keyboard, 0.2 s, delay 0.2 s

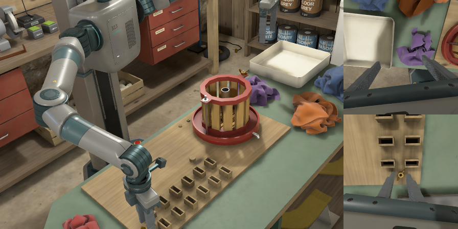R -154 924 734, 0 100 0, 58 0 -82, 36. L 368 710 1562, 0 100 0, -51 0 -86, 128. Base. Camera 967, -5 58 81, 100 9 0

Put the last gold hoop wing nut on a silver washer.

R> f2
